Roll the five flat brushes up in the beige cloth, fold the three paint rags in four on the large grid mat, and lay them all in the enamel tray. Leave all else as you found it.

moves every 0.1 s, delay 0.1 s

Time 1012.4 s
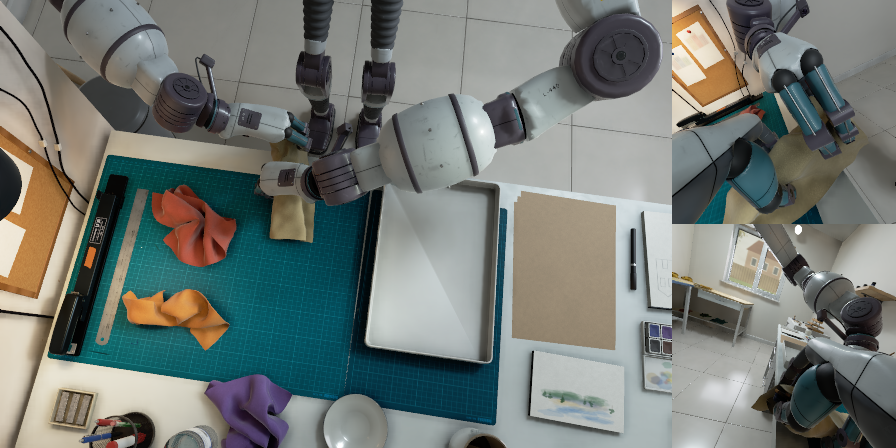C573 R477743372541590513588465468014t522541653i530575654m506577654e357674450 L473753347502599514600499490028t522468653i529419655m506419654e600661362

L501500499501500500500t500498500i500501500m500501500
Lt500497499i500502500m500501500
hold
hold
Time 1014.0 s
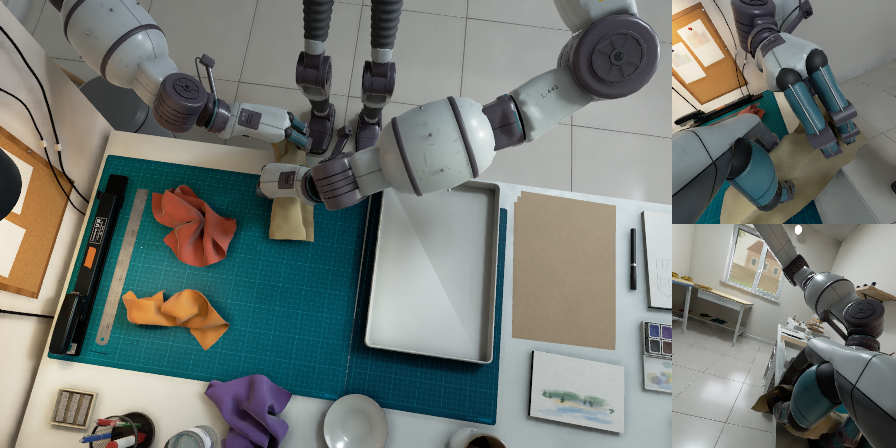C573 R477743372541590513588465468014t522541653i530575654m506577654e357674450 L473753347503599517600499490021t522463653i529422655m506422654e599661362

hold
hold
hold
hold
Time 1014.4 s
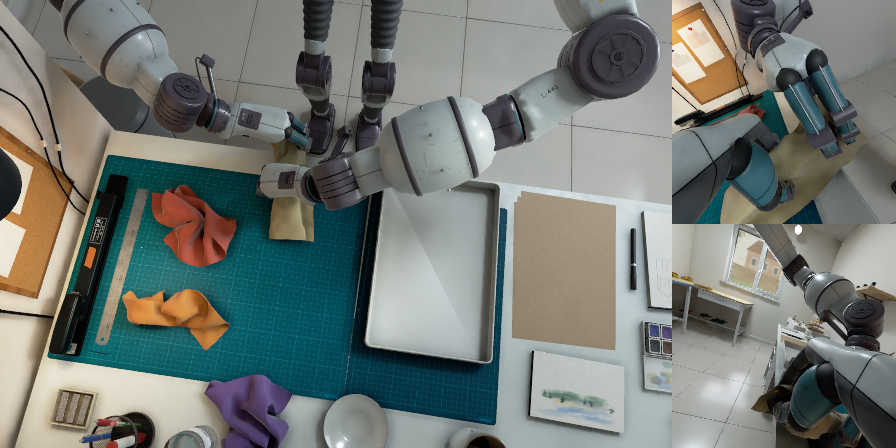C573 R477743372541590513588465468014t522541653i530575654m506577654e357674450 L473753347503599517600499490021t522463653i529422655m506422654e599661362

hold
hold
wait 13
R500500500499500500500e498497498 L499498500499500501500i500501500
R501500500498500501500 L499497500498500501500t500498500
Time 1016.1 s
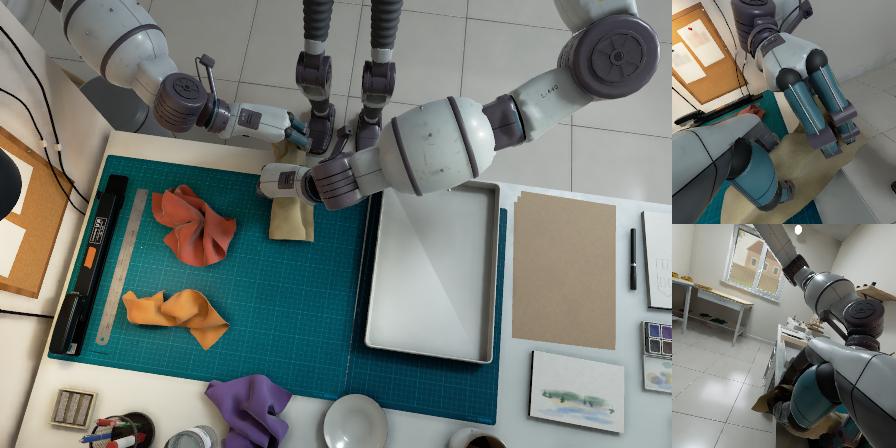C573 R477743372541590513588465468014t522541653i530575654m506577654e357674450 L473753347503599517600499490020t522463653i529422655m506422654e599661362

R500500500497500501500 L500497500m500501500
R500500500497500500500 L500496499498500500500i500501499
R500501501497500500500 L500495499497500500500i500502500
R500501501496500500500 L499495499497500501500t500498500i500502500m500501500
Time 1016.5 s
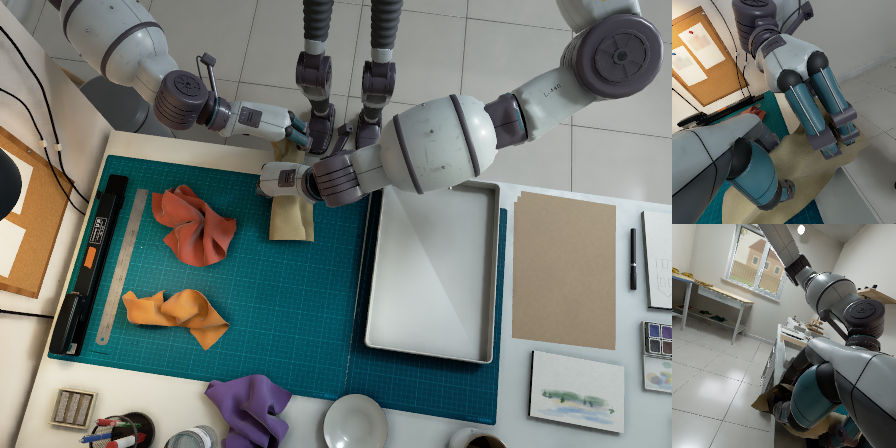C573 R477743372540591510588465469014t522541653i530575654m506577654e356673450 L473752347502599515600499490019t522462653i529423655m506422654e600660362

R500500501496500501500 L500494499497500501500
R500500501496500501500 L500495500497500500500t500498500m500502500
R500500501496500501500 L500494499497500500500i500502500
R500501501496500501500 L500495499497500501500t500498500
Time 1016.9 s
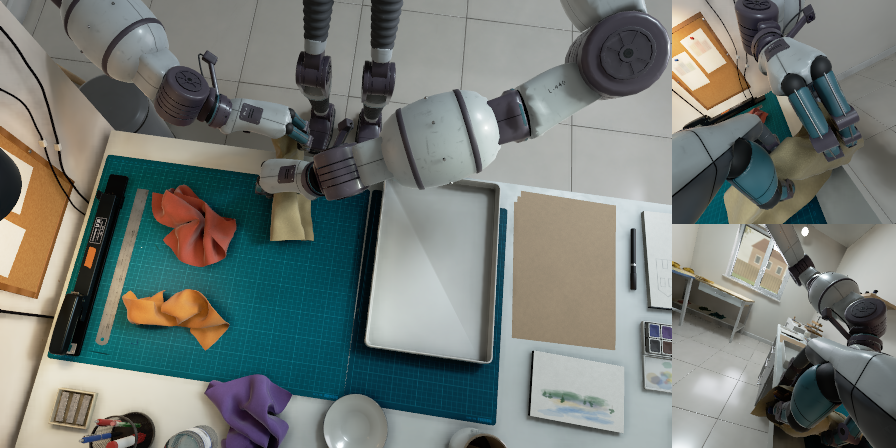C573 R477743372539592505589464471014t522541653i530575654m506577654e356673451 L473750347502599510600499490017t522461653i529424655m506423654e601659361

R500501501496500500500 L500495499497500501500t500498499m500502499
R500500501496500500500 L500495499497500500500t500498499i500502499
R500500500496500501500 L500495499497500500500m500502500e501493498
R501500499496500501500 L500495499t500498500e501493498
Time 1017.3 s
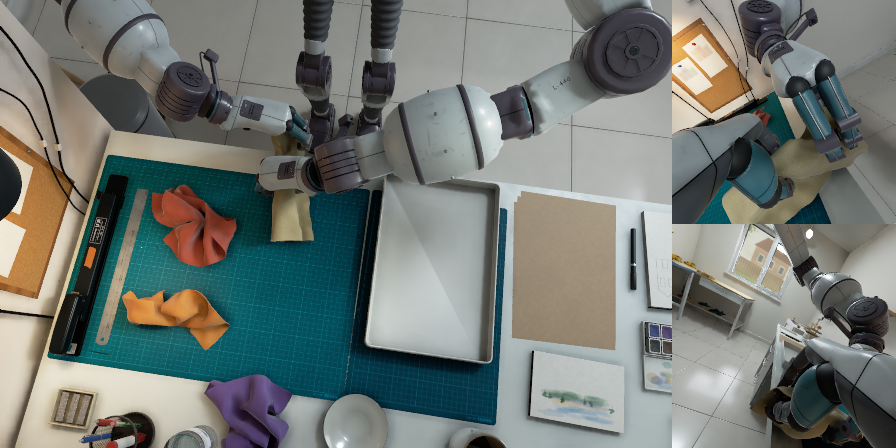C573 R477743373539592501589463473014t522541653i530575654m506577654e355673453 L473748346501600506600500490014t522460653i529426655m506425654e602657361

R501501499497500500500 L501495498498500500500
R501501500497500500500 L501496498
R500501499497500501500 L500495498498500501500
R500501499497500501500 L500495499
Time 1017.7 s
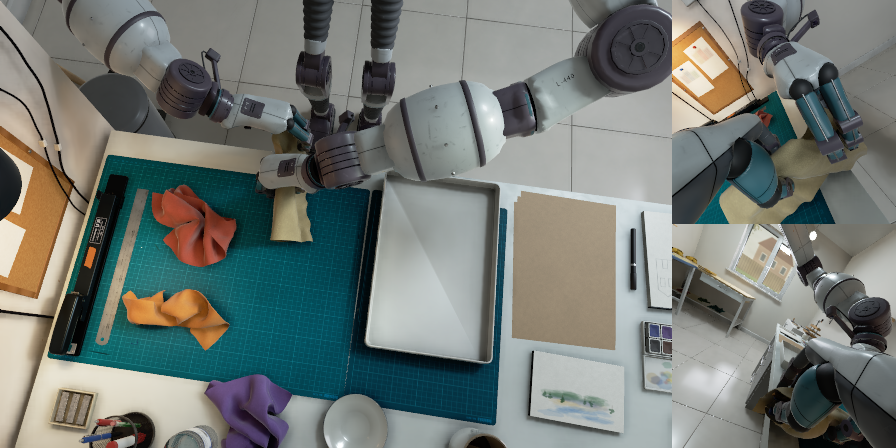C573 R477744372538592495589462475014t521541653i530575654m506577654e355673454 L473746345501600503600499490012t522459653i529426654m506426654e603655361

R500501500497500500500 L500496499498500500500
R501500500497500500500 L500496499498500500500
hold
hold
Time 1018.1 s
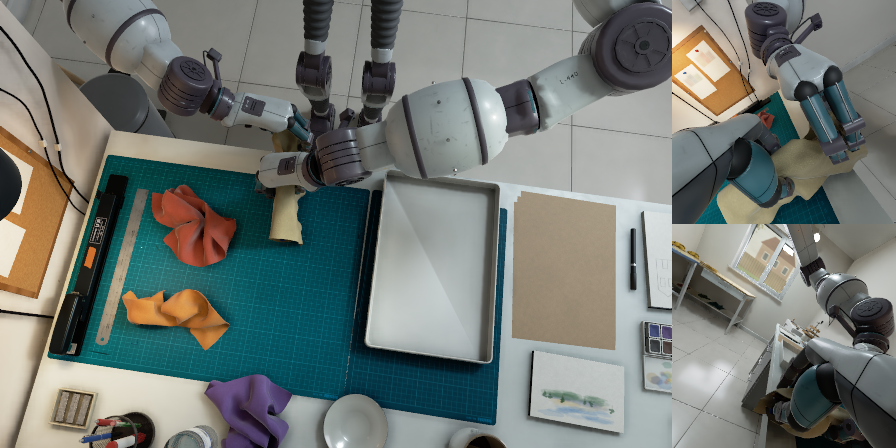C573 R477744372537592491589462477014t521541653i530575654m506577654e355673454 L473745345500600500600500490012t522459653i529426654m506426654e604654361

hold
hold
hold
hold
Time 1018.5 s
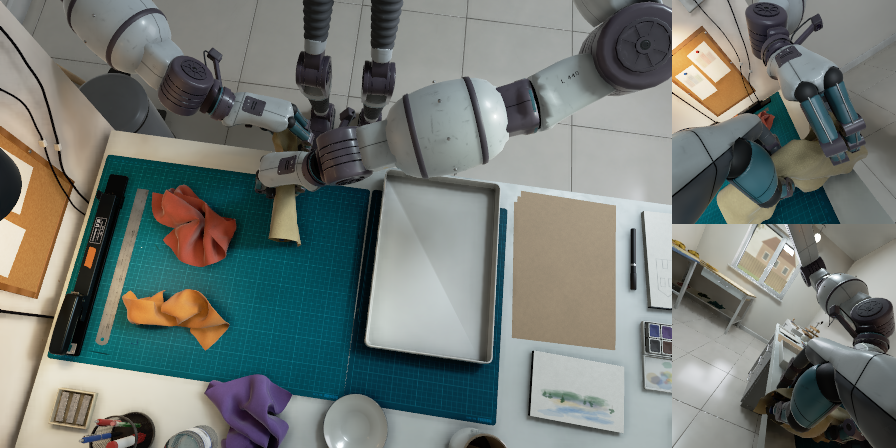C573 R477744372537592491589462477014t521541653i530575654m506577654e355673454 L473744344500600500600500490012t522459653i529426654m506426654e604654361

hold
hold
hold
hold
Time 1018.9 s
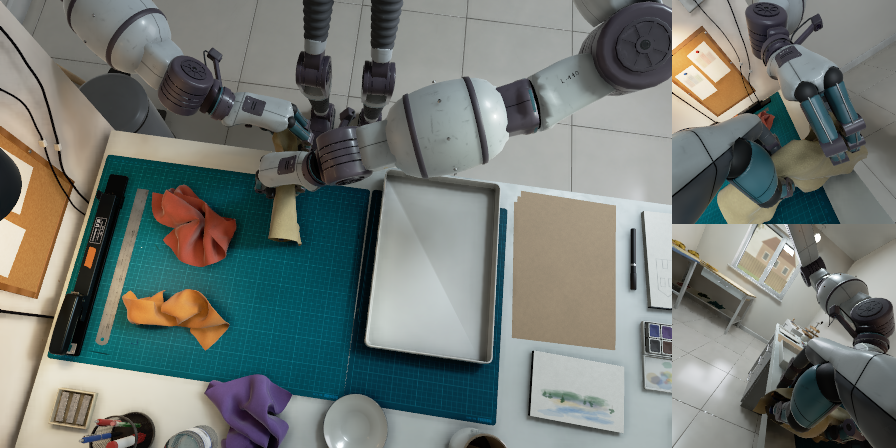C573 R477744372537592491589462477014t521541653i530575654m506577654e355673454 L473744344500600500600500490013t522459653i529426654m506426654e604654361

hold
hold
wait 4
R502500497500499501500 L503499496
R505501493500498502500 L505499493
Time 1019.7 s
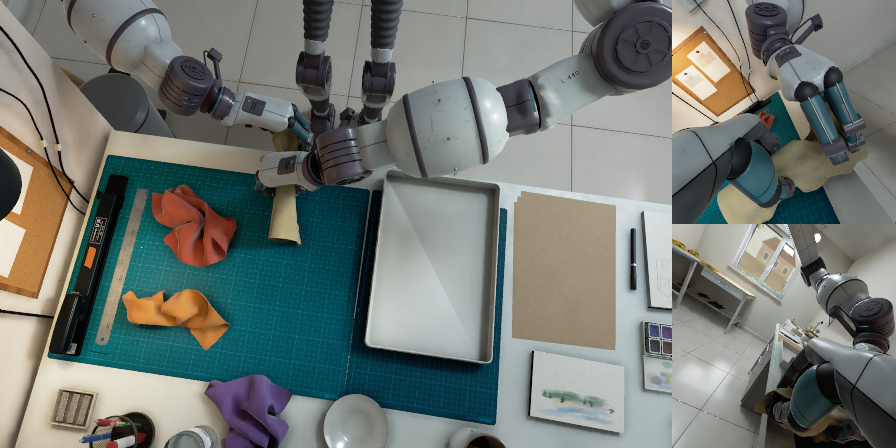C573 R477744372537592491589462477014t521541653i530575654m506577654e355673454 L473744344500600500600500490013t522459653i529426654m506426654e604654361

R507501491500498502500 L506500491
R507501491500498502500 L507501492
R508500490500498502500 L508501491
R510500490501499502500 L509501490
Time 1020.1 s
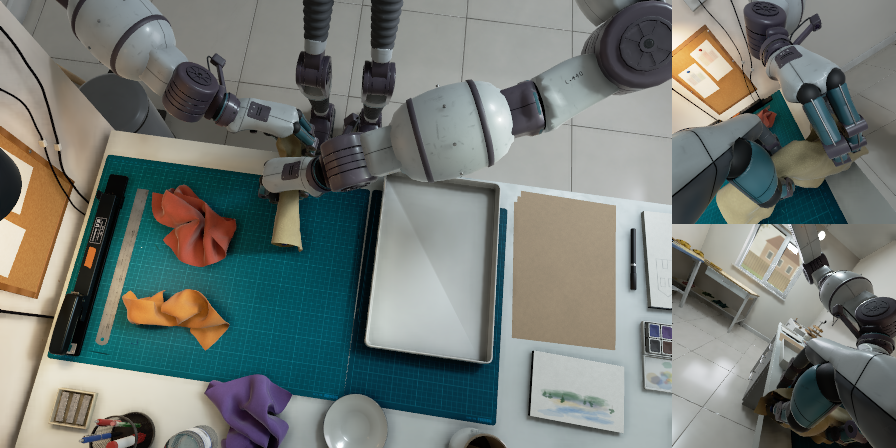C573 R480744368535593492591464479014t522541653i530575654m506577654e357674450 L475745341500600500600500490013t522459653i529426654m506426654e605654361

R510502490501500502500 L510501490
R510502489500500502500 L511501489
R510502489500500503500 L510501489
R511501489 L510502490
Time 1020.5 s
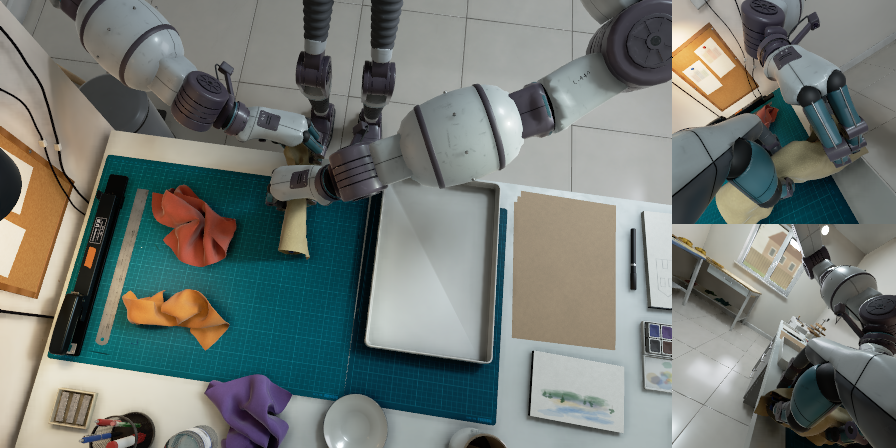C573 R484745364532594493592467480014t522541653i530575654m506577654e361676444 L479745337500600500600500490013t522459653i529426654m506426654e607654362

R511501489500500502500e508501484 L510502490e504497501
R510502491501500503500 L510502490
R508502492 L509501492
R507504496501500502500 L507504496
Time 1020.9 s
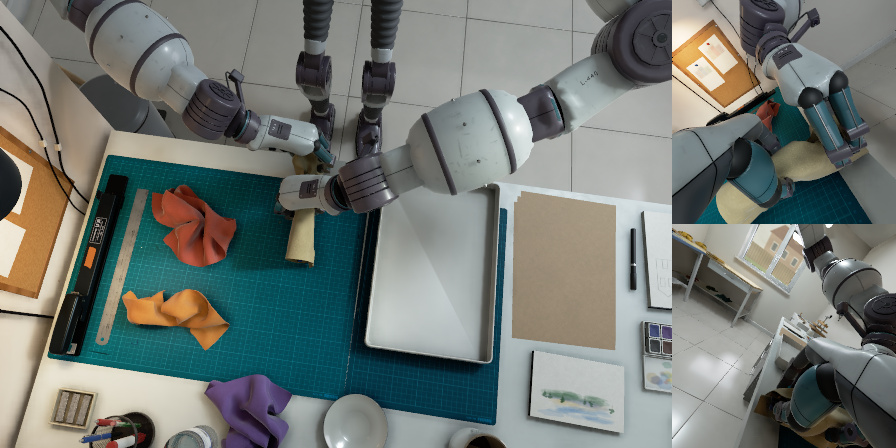C573 R487746360530595493593470480014t522541653i530575654m506577654e364677437 L483746333500600500600500490013t522459653i529426654m506426654e609653363

R507505498500500502500 L506505498
R507504498500500503500 L506504498
R506504497500501503500 L507504497
R506504497500501502500 L506504497
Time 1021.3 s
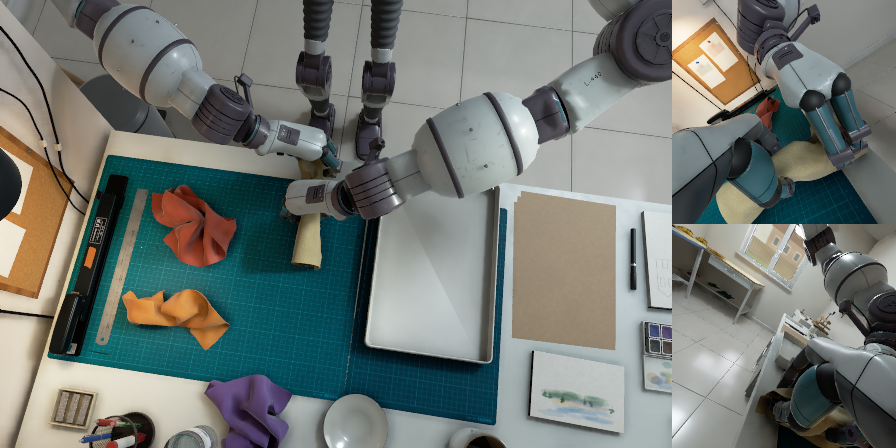C573 R491747359526596495594474480014t522541652i530575654m506577654e367678434 L486747331500600500600500490013t522459653i529426654m506426654e611654364

R507505498500500502500 L507504498
R508505499501500502500 L508503499
R509504499501500502500 L508503499
R509504499500500502500 L508504499
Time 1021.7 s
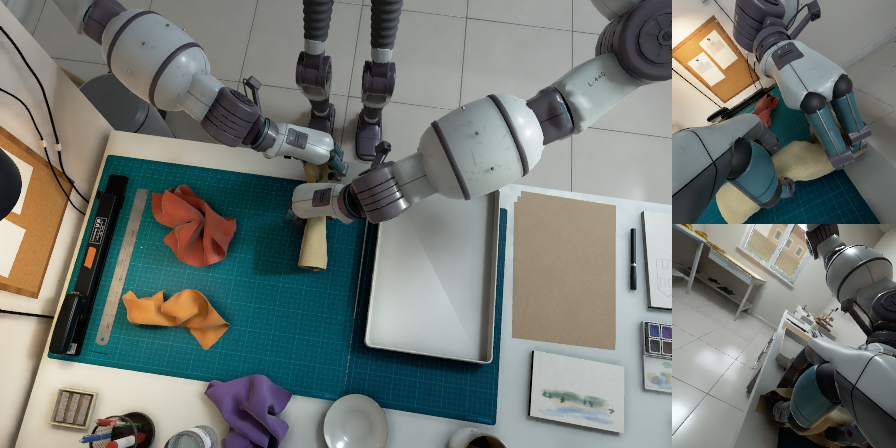C573 R493749357523597495595477479014t522541652i530575654m506577654e369680431 L489749330500600500600500490013t522459653i529426654m506426654e612655365

R509504499500500502500 L509504499
R509504499 L509504499
R509503498500500502500 L508503499
R508504498 L508504499
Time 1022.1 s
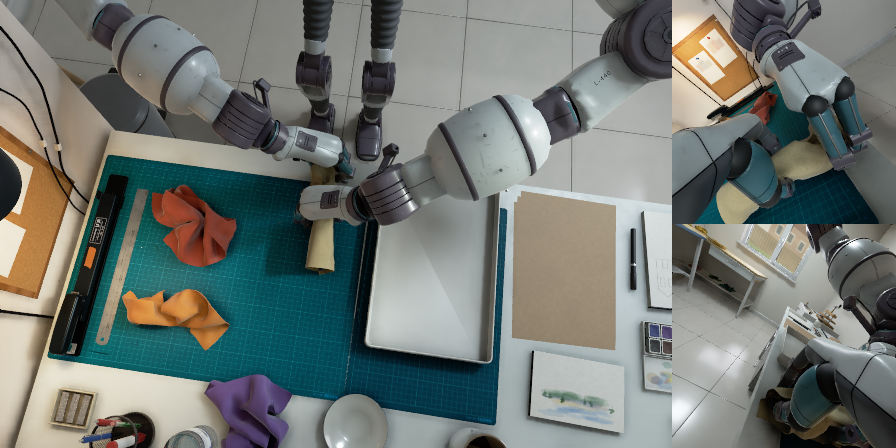C573 R497751357520598496595479479014t522541652i530575654m506577654e372682429 L492751330500600500600500490013t522459653i529426654m506426654e615655367

R507503499500500502500 L507503498
R506503500 L506503499e502497500
R505502499500500501500 L505502499e502497500
R505502499501500501500 L505503499
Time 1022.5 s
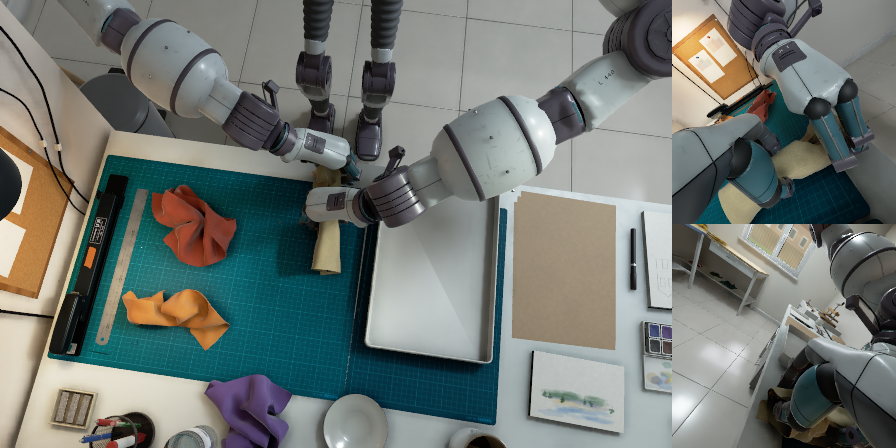C573 R500752357518598496596482479014t521541652i530575654m506577654e375683427 L495752330500600500600500490013t522459653i529426654m506426655e616656367

R505503499 L506504500
R506502498500500501500 L506504499
R505503499500500501500 L506504499
R505502499500500501500 L506505499
